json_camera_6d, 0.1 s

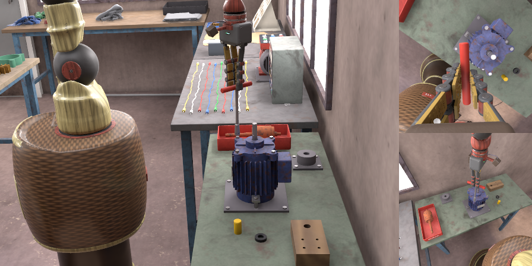R 108 -146 1478, 5 92 39, 57 29 -77, 13. Base. Camera 796, -5 -92 -39
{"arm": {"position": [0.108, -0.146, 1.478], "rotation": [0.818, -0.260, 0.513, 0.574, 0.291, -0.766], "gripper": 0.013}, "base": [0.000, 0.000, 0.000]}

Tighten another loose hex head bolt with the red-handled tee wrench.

{"arm": {"position": [0.108, -0.146, 1.479], "rotation": [0.452, -0.365, 0.814, 0.891, 0.136, -0.434], "gripper": 0.000}, "base": [0.000, 0.000, 0.000]}
